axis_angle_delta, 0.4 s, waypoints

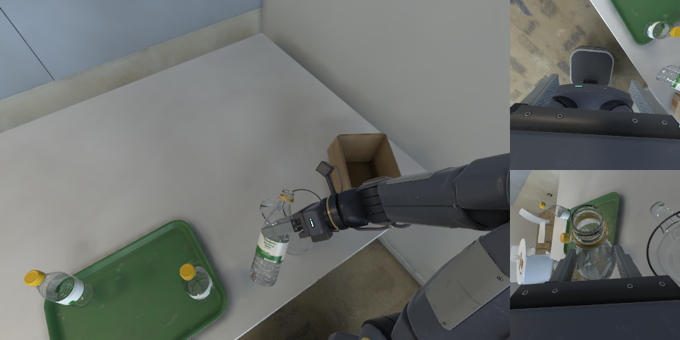R 290 -388 261, 81 17 -56, -34 -64 -68, 58. L 377 -8 464, 0 0 -100, 0 -100 0, 110. Camera 267 -151 838, 14 -54 -83, -98 -22 -3

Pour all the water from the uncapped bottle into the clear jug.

right position: -4.1 1.0 -1.4; rotation: 0.98 0.04 -0.17 7.7; gripper: 5.1
left position: 0.0 0.0 0.0; rotation: -0.55 -0.84 -0.06 0.1
